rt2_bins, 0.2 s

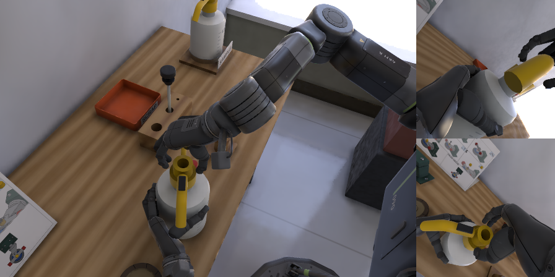R 491 82 250, 0 -1 -100, 98 22 0, 56, tips 15 11 124, 23 82 125, 6 82 125, -10 40 66, -21 39 60. L 488 96 132, 6 -100 0, -100 -6 -1, 96, tips 15 16 120, 21 -114 119, 4 -114 121, -12 -113 118, -29 -107 101. Base. Camera 299 421 821, 24 -58 -78, -89 -45 6

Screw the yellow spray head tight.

0 128 128 127 128 128 128 107 128 128 128 128 128 128 128 128 128 128 128 128 128 128 128 128 128 128 128 128 128 0 128 128 128 128 128 128 128 128 128 128 128 128 128 128 128 128 128 128
